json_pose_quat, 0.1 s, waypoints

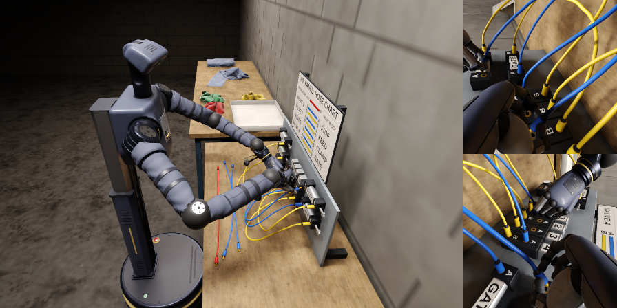R 677 -208 237, 79 -6 -61, 0 99 -10, 3, tips 17 34 106, 19 59 108, 7 45 61, -11 43 55, -22 42 50. L 675 -31 151, 73 0 -69, 0 100 0, 2, tips 17 -35 107, 19 -58 108, 6 -46 62, -10 -43 55, -22 -42 51. Base. Camera 320 -1067 989, 7 84 -54, 100 -7 1
{"right": {"position": [0.677, -0.208, 0.237], "rotation": [0.440, -0.021, 0.896, -0.046], "gripper": 0.003, "thumb": [0.017, 0.034, 0.106], "index": [0.019, 0.059, 0.108], "middle": [0.007, 0.045, 0.061], "ring": [-0.011, 0.043, 0.055], "little": [-0.022, 0.042, 0.050]}, "left": {"position": [0.675, -0.031, 0.151], "rotation": [0.395, 0.001, 0.918, 0.000], "gripper": 0.002, "thumb": [0.017, -0.035, 0.107], "index": [0.019, -0.058, 0.108], "middle": [0.006, -0.046, 0.062], "ring": [-0.010, -0.043, 0.055], "little": [-0.022, -0.042, 0.051]}, "base": [0.000, 0.000, 0.000]}

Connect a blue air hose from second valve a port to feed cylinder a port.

{"right": {"position": [0.681, -0.207, 0.236], "rotation": [0.403, -0.012, 0.914, -0.048], "gripper": 0.000, "thumb": [0.018, 0.044, 0.100], "index": [0.021, 0.049, 0.102], "ring": [-0.010, 0.043, 0.055]}, "left": {"position": [0.678, -0.030, 0.148], "rotation": [0.299, 0.013, 0.954, -0.005], "gripper": 0.001, "thumb": [0.019, -0.046, 0.101], "index": [0.021, -0.046, 0.102]}, "base": [0.000, 0.000, 0.001]}
